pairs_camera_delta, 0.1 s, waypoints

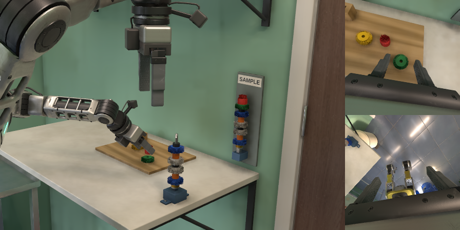R -40 -43 800, -3 96 27, 24 27 -93, 110. L -93 109 1454, 50 57 65, 67 22 -71, 57. Base. Camera 1402, 3 -96 -27

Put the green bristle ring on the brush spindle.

R: position x=+1 y=+0 z=+0 | L: position x=+0 y=+0 z=-1 rotation rx=+0.1 ry=+0.6 rz=+0.2 | base forward=+0 left=+0 turn_left=+0.0
